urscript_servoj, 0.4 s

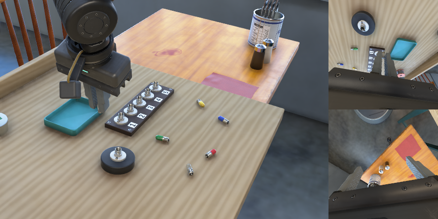R joints 149 -10 -132 96 -27 52 -156, 456 27 247, 0 0 -100, 0 100 0, 110. L joints 16 115 -44 93 -44 35 39, 335 681 93, 28 -22 -93, 81 57 11, 8. Torso joints 665. Camera -246 926 486, 71 -46 -54, -50 -86 9
servoj([2.5986, -0.1781, -2.3058, 1.6749, -0.4787, 0.9114, -2.7188]) # right
rq_move(0) # right
servoj([0.2809, 2.0089, -0.7635, 1.6288, -0.7608, 0.6180, 0.6848]) # left
rq_move(236) # left
set_torso([0.665])

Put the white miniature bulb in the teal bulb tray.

servoj([0.2008, 1.9965, -0.8137, 1.5542, -0.4831, 0.7342, -0.1083]) # left
rq_move(242) # left
